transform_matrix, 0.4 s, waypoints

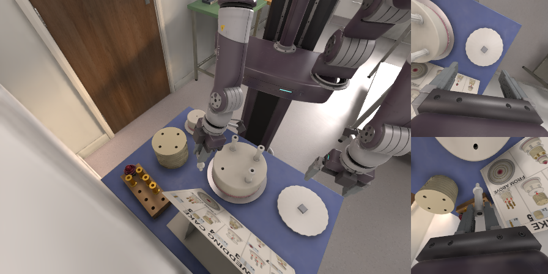R 490 -94 244, 26 -20 -94, 61 79 0, 24. L 400 279 246, 0 0 -100, 0 100 0, 94. Base. Camera 760 67 765, -53 -28 -80, -47 88 0
right matrix: -0.749 0.608 0.265 0.490 0.575 0.794 -0.197 -0.094 -0.330 0.004 -0.944 0.244; gripper: 0.024
left matrix: -1.000 0.000 0.004 0.400 0.000 1.000 0.002 0.279 -0.004 0.002 -1.000 0.246; gripper: 0.094
base: 0.000 0.000 0.000

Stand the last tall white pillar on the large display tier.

right matrix: -0.449 0.879 0.158 0.432 0.832 0.476 -0.283 -0.026 -0.324 0.004 -0.946 0.251; gripper: 0.019
